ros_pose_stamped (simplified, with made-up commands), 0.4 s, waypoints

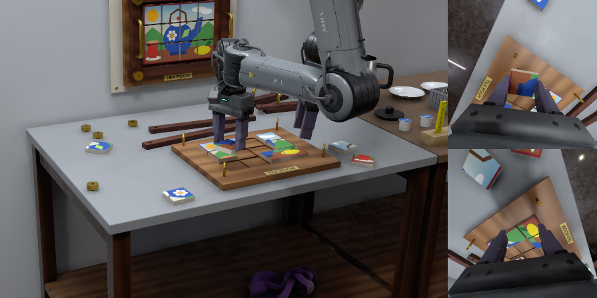R 102 -83 77, 13 6 -99, -45 89 0, 64. L 230 95 84, 0 1 -100, 96 -28 0, 52. Base. Camera -310 1622 707, 32 -87 -37, -93 -35 3
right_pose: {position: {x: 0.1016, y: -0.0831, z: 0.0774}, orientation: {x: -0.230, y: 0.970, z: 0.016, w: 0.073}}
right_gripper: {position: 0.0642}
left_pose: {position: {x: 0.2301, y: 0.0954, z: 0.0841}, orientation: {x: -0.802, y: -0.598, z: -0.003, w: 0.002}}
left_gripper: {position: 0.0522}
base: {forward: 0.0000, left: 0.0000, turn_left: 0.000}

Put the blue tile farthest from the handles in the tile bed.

right_pose: {position: {x: 0.0221, y: -0.0986, z: 0.0769}, orientation: {x: -0.145, y: 0.989, z: 0.004, w: 0.033}}
left_pose: {position: {x: 0.1872, y: 0.0332, z: 0.0582}, orientation: {x: -0.906, y: -0.424, z: 0.000, w: 0.002}}
left_gripper: {position: 0.0425}
base: {forward: 0.0000, left: -0.0003, turn_left: 0.000}
